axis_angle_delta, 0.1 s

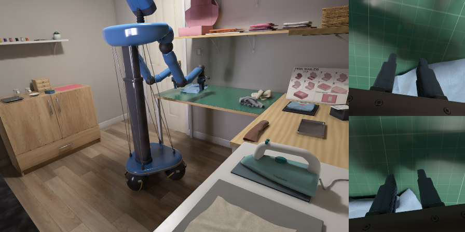R 581 -220 852, 8 1 -100, -99 -15 -8, 36. L 537 88 852, 9 0 -100, 100 0 9, 35. Base. Camera -1194 -1401 1380, 70 62 -36, 65 -76 -6

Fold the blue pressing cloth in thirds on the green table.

right position: 0.1 2.6 -0.4; rotation: 0.00 0.07 1.00 7.0; gripper: 3.3
left position: -0.3 -3.5 -0.5; rotation: -0.69 0.72 0.00 0.7; gripper: 3.2
base: 0.0 0.0 0.0
